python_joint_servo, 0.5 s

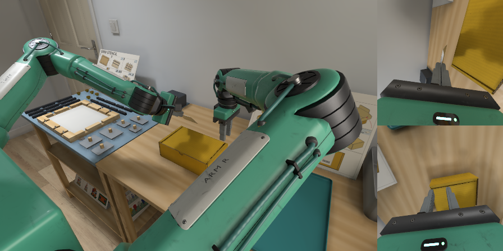R joints 117 19 -123 75 -59 77 -43, 688 -118 137, 0 -1 -100, -100 2 0, 29. L joints 117 28 -114 113 49 -67 8, 669 77 176, 82 -3 -58, -58 2 -82, 0. Torso joints 477. Base. Camera 118 -372 562, 68 50 -53, 58 -81 -2
right.servo_j([2.049, 0.326, -2.138, 1.315, -1.028, 1.343, -0.756])
right.gripper.move(0.029)
left.servo_j([2.033, 0.492, -1.996, 1.976, 0.853, -1.175, 0.134])
left.gripper.move(0.000)
torso.move(0.477)
base.move(0.000, 0.000, 0.000)

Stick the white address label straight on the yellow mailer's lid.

right.servo_j([2.048, 0.324, -2.139, 1.315, -1.029, 1.342, -0.755])
left.servo_j([2.013, 0.270, -1.928, 1.970, 0.903, -1.333, 0.286])
